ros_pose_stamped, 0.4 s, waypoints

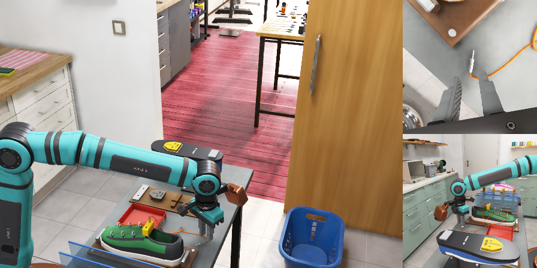R 633 339 888, 0 0 -100, -95 30 0, 24. Camera 1139 -560 1851, -44 75 -50, 86 50 0
pose: {position: {x: 0.6334, y: 0.3386, z: 0.8878}, orientation: {x: 0.593, y: -0.805, z: 0.001, w: 0.000}}
gripper: {position: 0.0238}

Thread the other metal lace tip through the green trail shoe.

pose: {position: {x: 0.6307, y: 0.3406, z: 0.8730}, orientation: {x: 0.655, y: -0.756, z: 0.001, w: 0.001}}
